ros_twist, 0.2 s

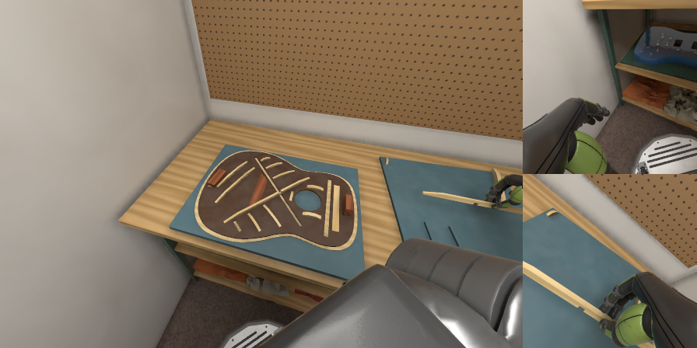R 58 -812 957, 0 -1 -100, 68 -73 1, 4, tips 15 38 124, 24 57 125, 6 57 125, -10 41 59, -21 40 53. L 145 220 773, -8 -38 -92, -98 -13 14, 96, tips 15 12 123, 21 -106 124, 4 -106 125, -13 -107 122, -28 -104 102. Base. Head -29 46. Camera 89 -40 1432, 61 -33 -72, -48 -88 0

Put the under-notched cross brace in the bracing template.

right_twist: {linear: {x: 0.000, y: -0.002, z: 0.049}, angular: {x: 0.00, y: 0.00, z: 0.00}}
right_gripper: {position: 0.000}
right_thumb: {thumb_x: 0.000, thumb_y: 0.000, thumb_z: 0.000}
right_index: {index_x: 0.000, index_y: 0.000, index_z: 0.000}
right_middle: {middle_x: 0.000, middle_y: 0.000, middle_z: 0.000}
right_ring: {ring_x: 0.000, ring_y: 0.000, ring_z: 0.000}
right_little: {little_x: -0.002, little_y: 0.006, little_z: -0.006}
left_twist: {linear: {x: 0.000, y: 0.000, z: 0.000}, angular: {x: 0.00, y: 0.00, z: 0.00}}
left_gripper: {position: 0.096}
left_thumb: {thumb_x: 0.000, thumb_y: 0.000, thumb_z: 0.000}
left_index: {index_x: 0.000, index_y: 0.000, index_z: 0.000}
left_middle: {middle_x: 0.000, middle_y: 0.000, middle_z: 0.000}
left_ring: {ring_x: 0.000, ring_y: 0.000, ring_z: 0.000}
left_little: {little_x: 0.000, little_y: 0.000, little_z: 0.000}
cmd_vel: {linear: {x: 0.000, y: 0.000}, angular: {z: 0.00}}
head: {pan: 0.00, tilt: 0.00}
